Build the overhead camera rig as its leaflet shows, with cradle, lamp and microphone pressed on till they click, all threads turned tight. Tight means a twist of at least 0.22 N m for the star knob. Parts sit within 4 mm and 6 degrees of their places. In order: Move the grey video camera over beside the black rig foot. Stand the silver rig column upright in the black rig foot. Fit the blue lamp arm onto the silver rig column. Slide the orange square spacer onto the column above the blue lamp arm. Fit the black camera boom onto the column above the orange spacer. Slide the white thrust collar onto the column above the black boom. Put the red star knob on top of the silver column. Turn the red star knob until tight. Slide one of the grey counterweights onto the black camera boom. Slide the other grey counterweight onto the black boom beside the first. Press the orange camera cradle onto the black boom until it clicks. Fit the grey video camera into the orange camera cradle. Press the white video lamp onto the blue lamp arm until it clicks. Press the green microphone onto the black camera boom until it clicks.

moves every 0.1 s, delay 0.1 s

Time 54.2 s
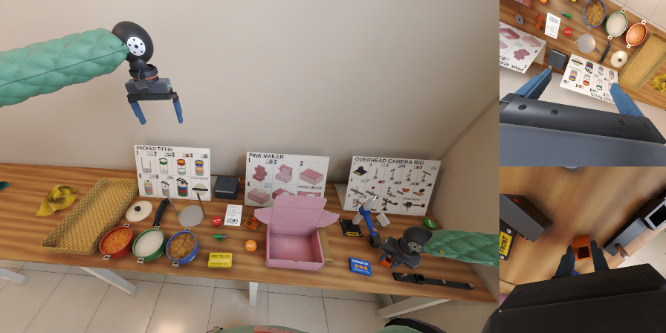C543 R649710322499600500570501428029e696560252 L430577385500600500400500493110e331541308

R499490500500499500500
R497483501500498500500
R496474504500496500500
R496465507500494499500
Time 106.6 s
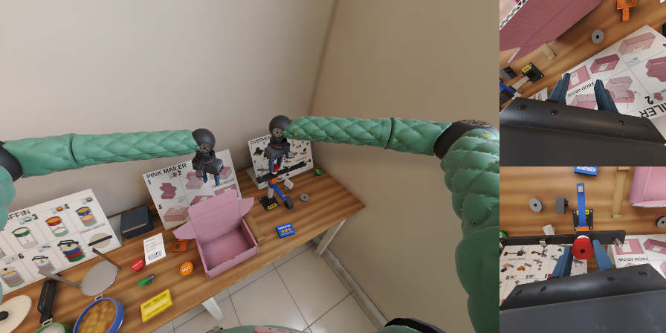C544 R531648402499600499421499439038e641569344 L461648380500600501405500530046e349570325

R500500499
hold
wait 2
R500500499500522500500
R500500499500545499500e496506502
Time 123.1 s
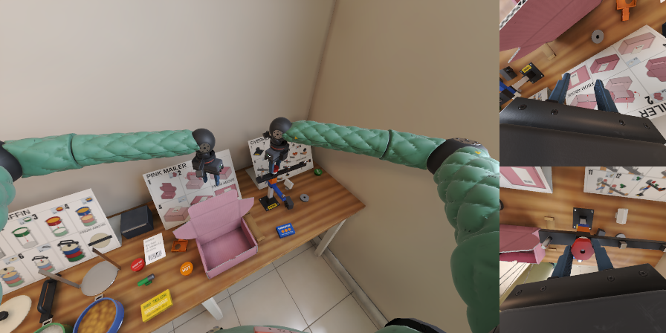C544 R530649402498600501577501564038e642582341 L461648380500600501405500530046e349570325

R500499499499554499500
R500499498499555499500
R501499498499555499500e492509503
R501499499499556499500
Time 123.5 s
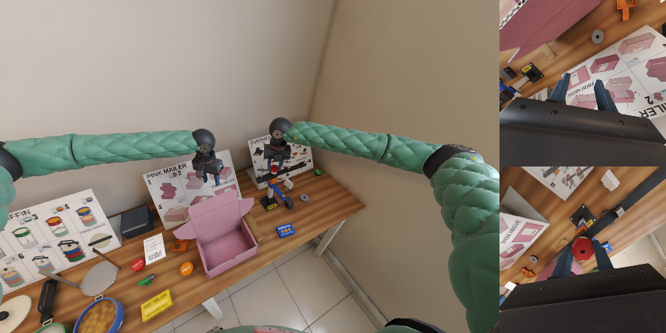C544 R530649402498600500600502497038e642586340 L461648380500600501405500530046e349571325

R501499499499556499500
R500499499499555498500
R500499499499555498500
R500499498499555499500e491510503
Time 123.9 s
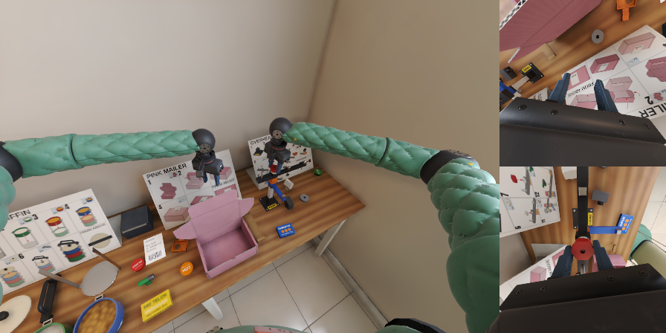C544 R530649402498600500556501417038e641590339 L461648380500600501405500530046e349571325

R501499498499555499500
R501499498499542499500
R500499499499521499500
R500499499
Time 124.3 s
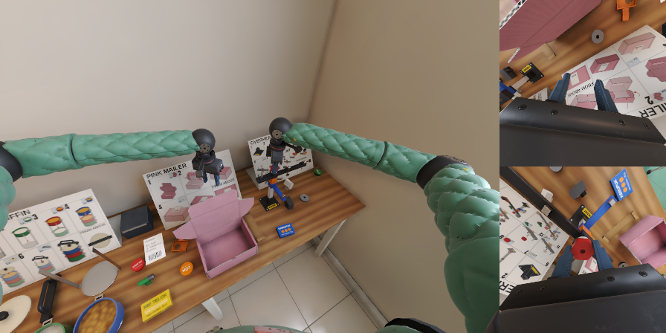C544 R530649402499600500484500401038e641594338 L461648380500600501405500530046e349570325

hold
hold
R500499498499500499513
hold
hold
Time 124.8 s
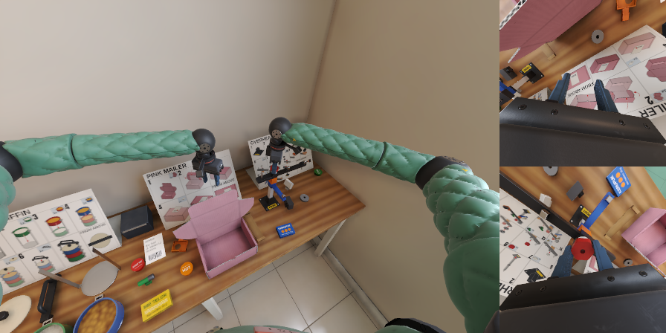C544 R530649402499600500480500402044e640594338 L461648380500600501405500530046e349570325

hold
R500498499500488500500
R500498499501466500500
R500498499501450500500
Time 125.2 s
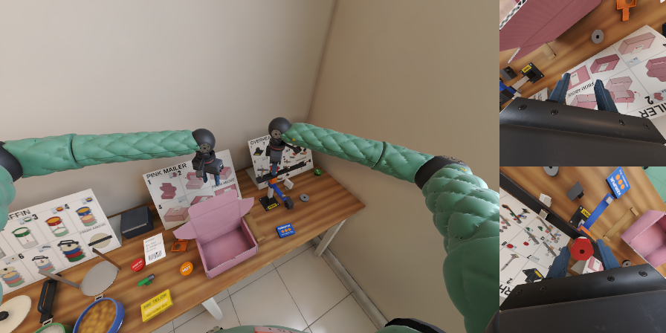C544 R530649402500600499486499401051e640594338 L461648380500600501405500530046e349570325

R500498499501446500500e497489506
R500499499500445500500
R500498499500445500500
R500499498500445500500
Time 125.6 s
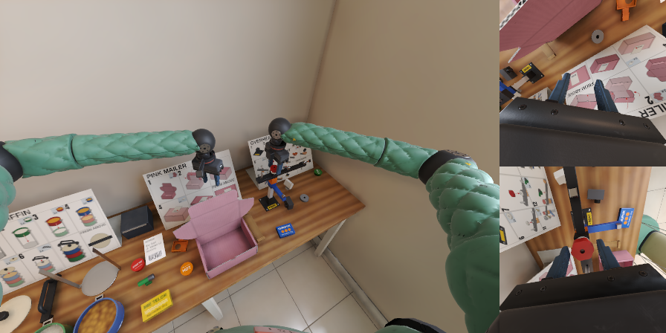C544 R530650402500600500560500420051e641589340 L461648380500600501405500530046e349571325

R500498499501446501500
R500498499501445501500e497491505
R500498499501446500500
R500498499501445500500
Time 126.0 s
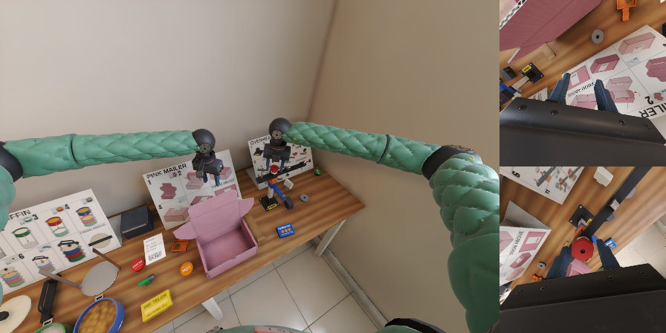C544 R530650402499600500600501491051e642585340 L461648380500600501405500530046e349571325

R500498498500445500500
R500499498500446500500
R500498499500445500500e495492506
R500498499501445500500
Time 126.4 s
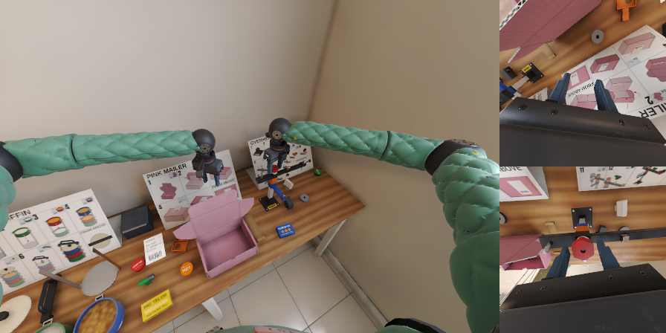C544 R530650402499600500574501568051e642582341 L461648380500600501405500530046e349571325

R500498499501445501500
R500498499500446500500
R500499499500446500500
R500499499500445500500e494493506
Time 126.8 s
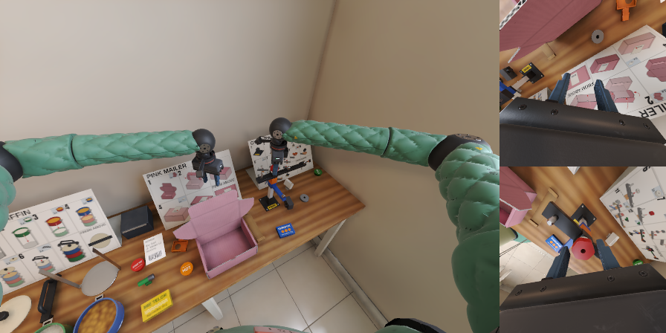C544 R531649402499600500499500600051e642578342 L461648380500600501405500530046e349571325

R500498499500446500500
R500498499501446500500
R500499499501446501500
R500498499500446500500
